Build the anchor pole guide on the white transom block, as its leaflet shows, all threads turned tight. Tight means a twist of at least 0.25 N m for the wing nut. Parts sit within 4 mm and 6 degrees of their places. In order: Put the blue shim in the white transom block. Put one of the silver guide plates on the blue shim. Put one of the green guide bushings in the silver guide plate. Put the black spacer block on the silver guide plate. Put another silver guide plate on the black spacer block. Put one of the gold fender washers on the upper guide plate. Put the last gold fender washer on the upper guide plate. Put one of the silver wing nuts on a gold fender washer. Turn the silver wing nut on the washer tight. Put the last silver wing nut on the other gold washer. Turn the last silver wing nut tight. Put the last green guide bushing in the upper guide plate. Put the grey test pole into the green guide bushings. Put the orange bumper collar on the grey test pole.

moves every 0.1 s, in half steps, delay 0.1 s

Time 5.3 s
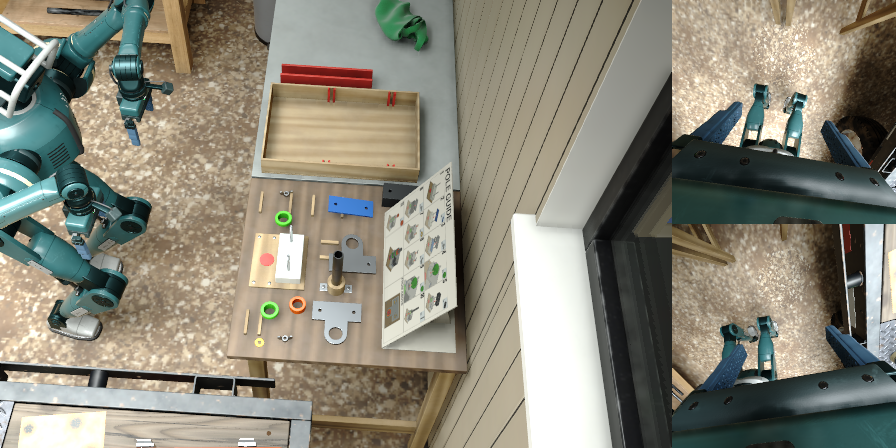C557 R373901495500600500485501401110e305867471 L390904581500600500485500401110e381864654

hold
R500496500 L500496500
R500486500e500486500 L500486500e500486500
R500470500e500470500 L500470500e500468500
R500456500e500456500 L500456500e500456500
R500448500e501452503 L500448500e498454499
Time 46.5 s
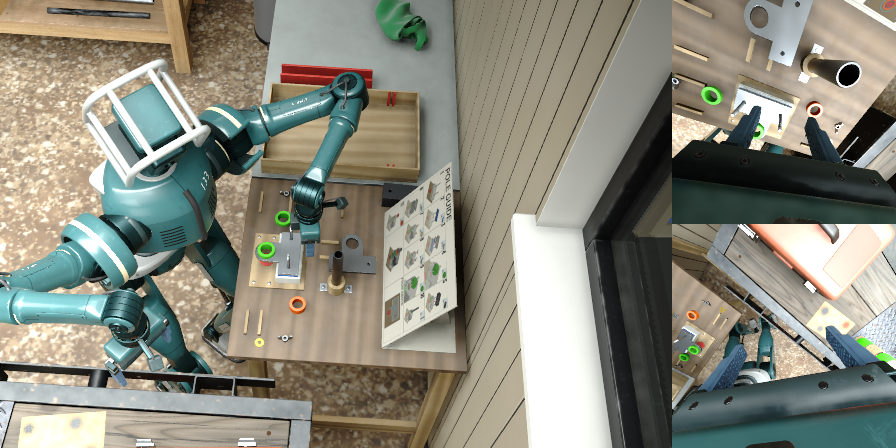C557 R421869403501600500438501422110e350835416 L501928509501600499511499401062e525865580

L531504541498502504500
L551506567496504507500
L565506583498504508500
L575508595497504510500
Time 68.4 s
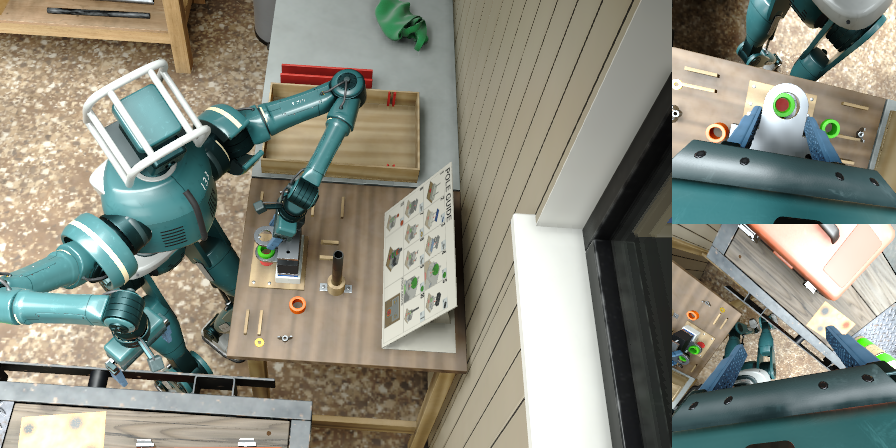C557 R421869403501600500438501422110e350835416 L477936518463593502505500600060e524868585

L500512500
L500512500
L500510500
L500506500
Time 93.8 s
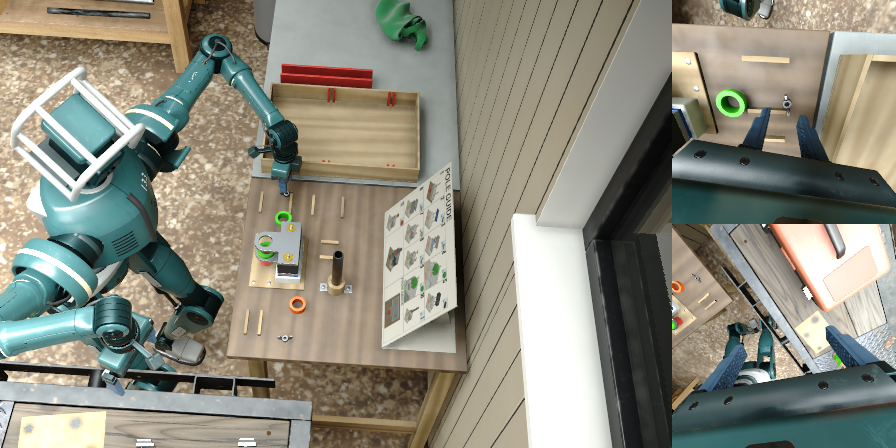C557 R417869400501600500461501408110e345835394 L484957574501600498523502597038e435885630

L500510500500498500500
hold
hold
hold
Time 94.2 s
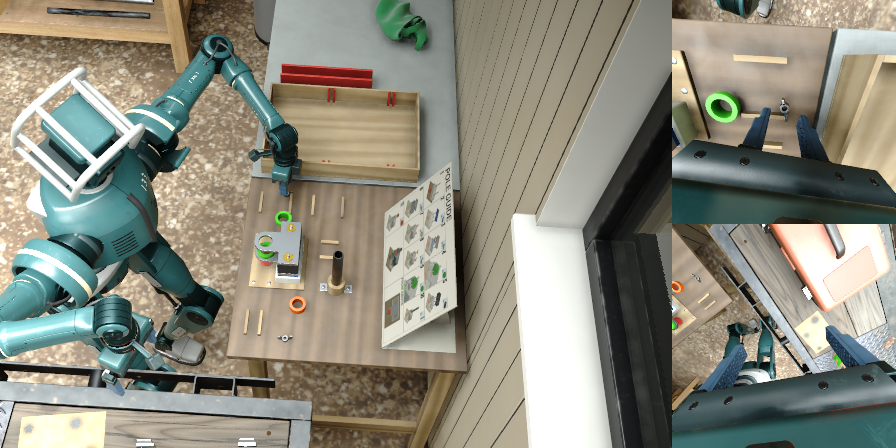C557 R417869400500600500461501408110e345835394 L484959574501600498522502597038e435885630

hold
hold
L501498498
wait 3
L502510501502502501500
L502518501504502502500
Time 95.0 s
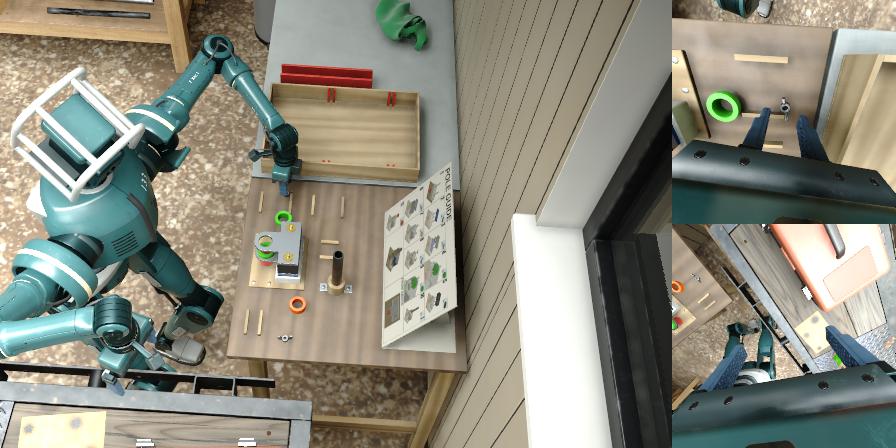C557 R417869400500600500461501408110e345835394 L484959574501600498522502597038e435885629

L501522503504502502500
L499520502502502501500
L500520500
L500520500
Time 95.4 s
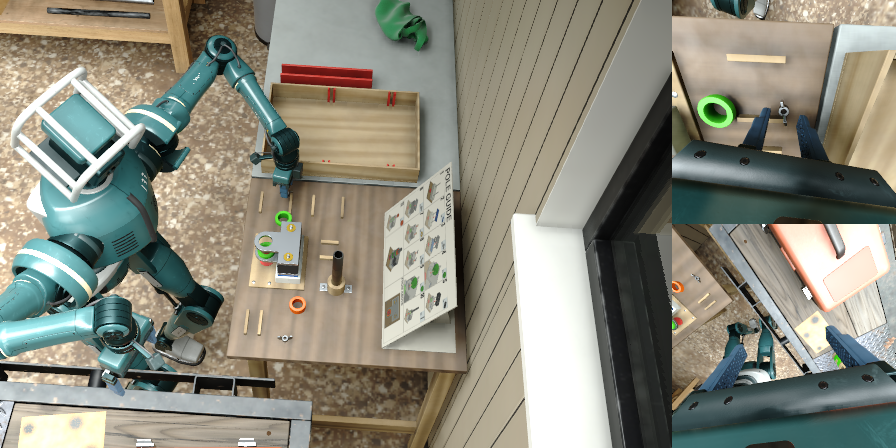C557 R417869400500600500461501408110e345835394 L484964574500600500524500597038e438885628

L500518500
L500514500
L500512500
L500510500
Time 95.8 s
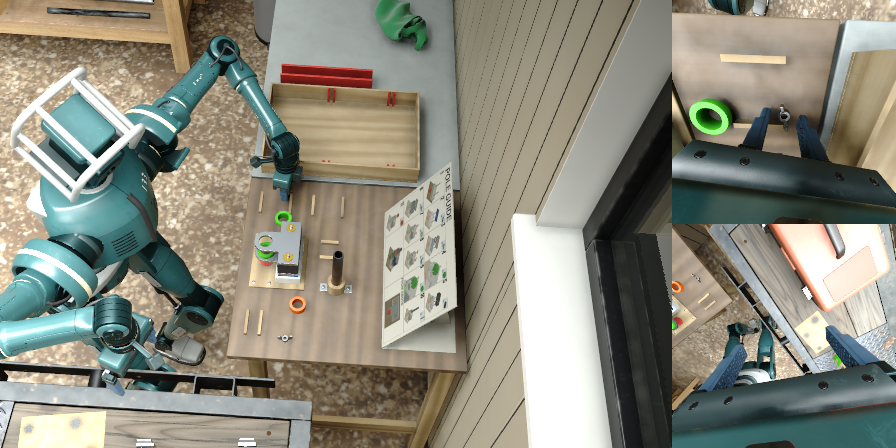C557 R417869400500600500461501408110e345835394 L484967574500600500524500597038e439885628

L500508500
hold
hold
L500498500500500500469
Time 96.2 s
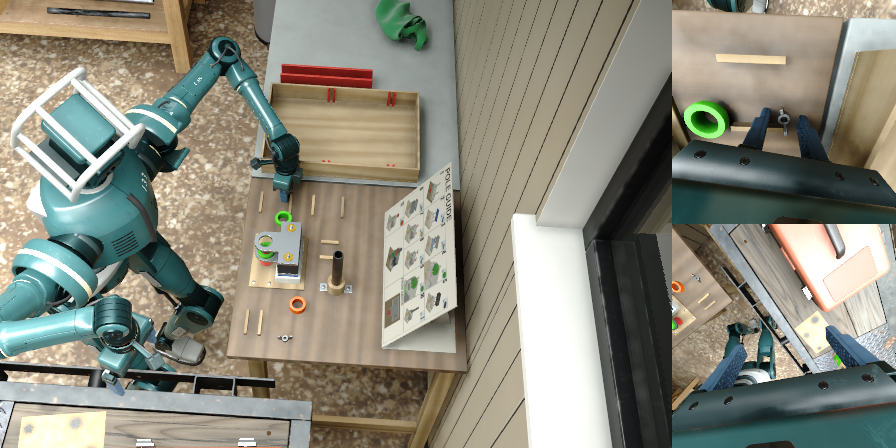C557 R417869400500600500461501408110e345835394 L484968574500600500524500597038e439885628

hold
hold
hold
hold
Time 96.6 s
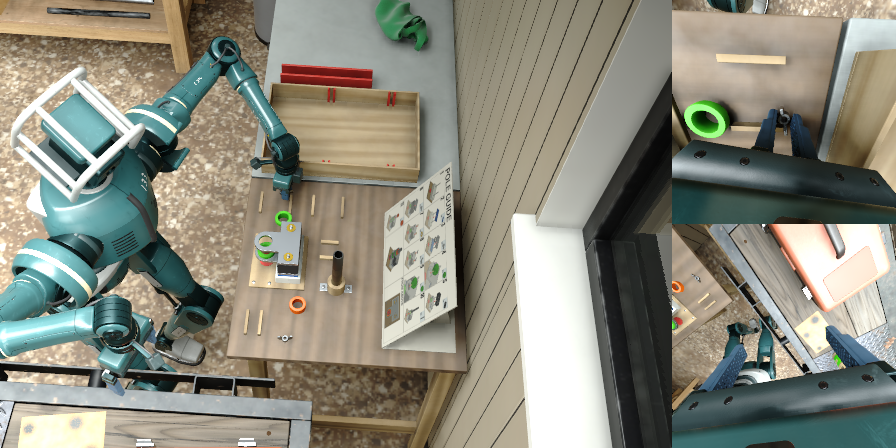C557 R417869400500600500461501408110e345835394 L484968574500600500524500597016e439885628

hold
hold
hold
L500480500
L501458494500502500500
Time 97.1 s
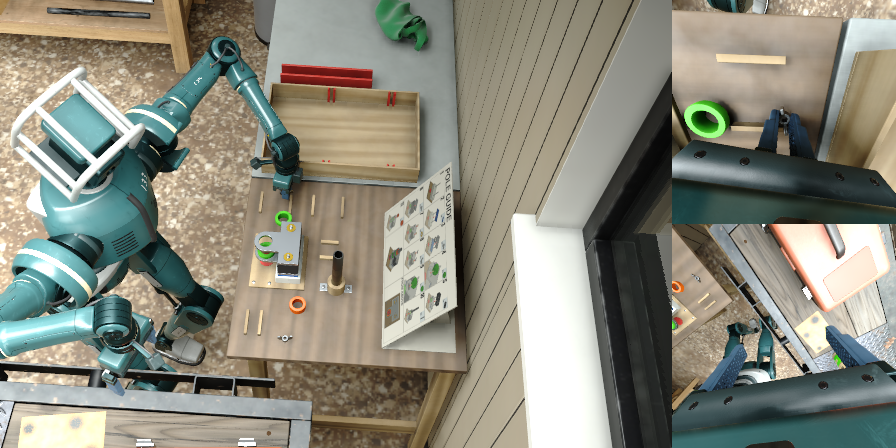C557 R417869400500600500461501408110e345835394 L484967574500600500524500597015e439885628

L502444474500512500500
L504442453502524501500
L507440425502538501500
L512438407500546500500
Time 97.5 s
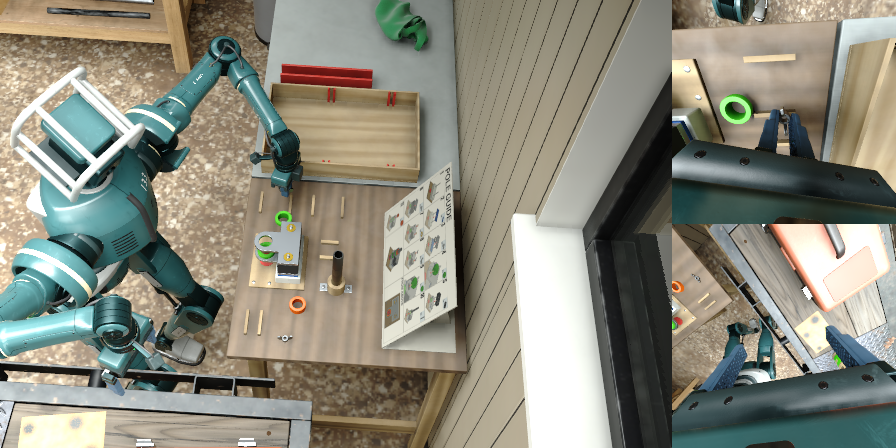C557 R417869400500600500461500408110e345835394 L485955565500600501539499592015e444883626

L512436398500550500500e577472447
L509434399499550502500e576462440
L509438403499548502500
L509444412500544500500
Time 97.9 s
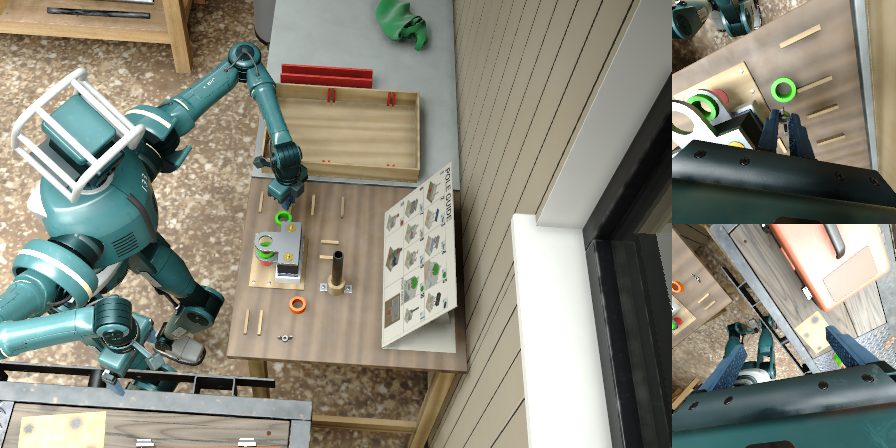C557 R417869400500600500461500408110e345836394 L487941544500600500569500572015e459877613

L508456432500534500500
L504470453497524501500
L503486477497512501500
L502496492
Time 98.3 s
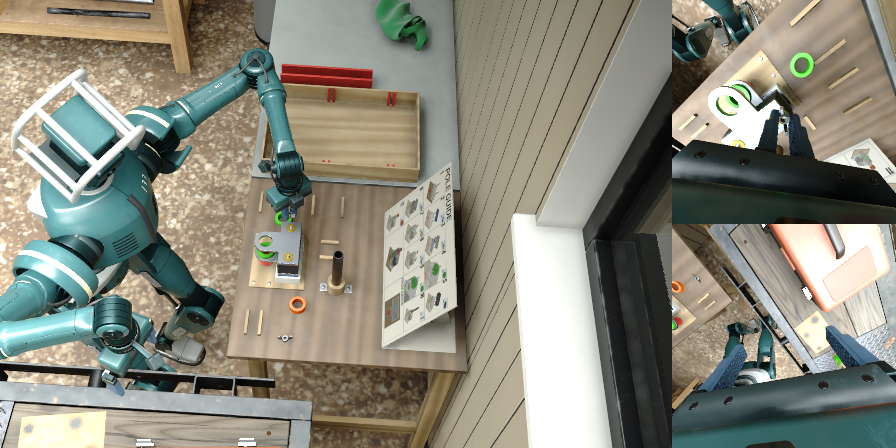C557 R417869400500600500461500408110e345835394 L488935534500600500581500558015e466873605

hold
L500500500
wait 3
L502502492
L504504484501500498500
